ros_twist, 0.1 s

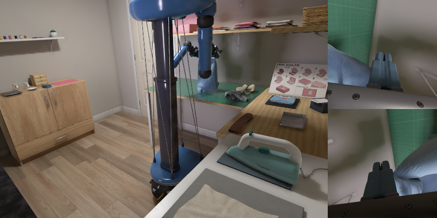R 545 -83 1159, 83 1 -56, -55 -1 -83, 3. L 543 128 1159, 83 1 -55, 55 1 83, 2. Base. Camera -1196 -947 1380, 69 63 -36, 66 -75 -6

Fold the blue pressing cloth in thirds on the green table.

right_twist: {linear: {x: -0.001, y: -0.064, z: 0.072}, angular: {x: 0.00, y: -0.12, z: 0.00}}
right_gripper: {position: 0.006}
left_twist: {linear: {x: -0.010, y: 0.011, z: 0.067}, angular: {x: -0.01, y: -0.17, z: 0.00}}
left_gripper: {position: 0.000}
cmd_vel: {linear: {x: 0.000, y: 0.000}, angular: {z: 0.00}}
